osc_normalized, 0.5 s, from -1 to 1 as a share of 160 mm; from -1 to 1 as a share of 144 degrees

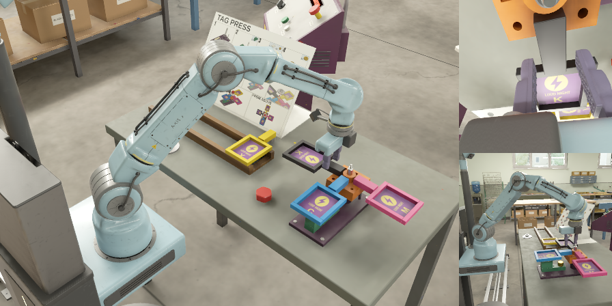R 553 -314 116, 0 0 -100, -100 -2 0, 37. Base. Camera -394 -836 952, 56 55 -62, 70 -72 0

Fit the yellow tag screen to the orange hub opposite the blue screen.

[0.027, 0.535, 0.150, 0.000, 0.000, 0.191, -0.15, 0.000, 0.000, 0.000]
